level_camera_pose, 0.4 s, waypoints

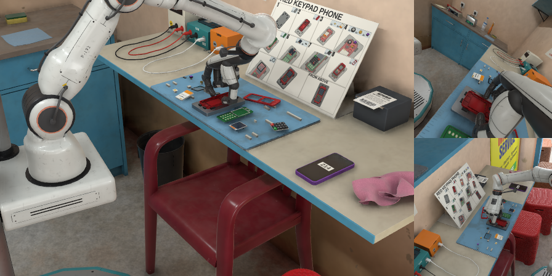R 24 767 1592, -9 99 -6, -57 0 82, 25, tips 23 34 155, 24 99 156, 9 64 89, -14 60 80, -31 60 72. Base. Camera 791, -1 49 87, 100 2 0
R506692648491599494443500582025t500500500i500500500m500500500r500500500l500500500 B500500500

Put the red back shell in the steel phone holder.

R506692648491599494443499582029t500497500i500503500m500499505r500498503l500499502
